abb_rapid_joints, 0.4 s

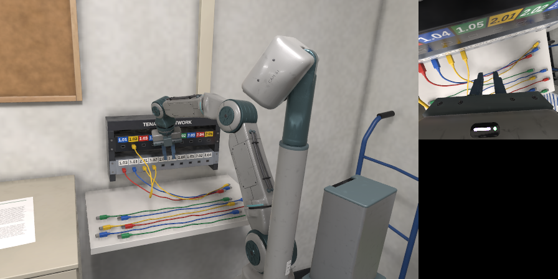R joints 12 27 21 76 -26 71 40, 648 -40 195, 17 -24 -96, -46 -88 14, 22. Torso joints 372. Base. Camera -416 627 660, 74 -61 -30, -62 -78 5
MoveAbsJ [12.4,27.3,21.0,76.4,-25.9,71.0,39.5], vmax, fine, tool0;
g_MoveTo 21.7;
Set_torso [372.3];
Set_base [0.0,0.0,0.0];

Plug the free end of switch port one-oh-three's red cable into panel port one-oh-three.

MoveAbsJ [14.1,24.8,14.1,84.7,-22.9,62.0,61.4], vmax, fine, tool0;
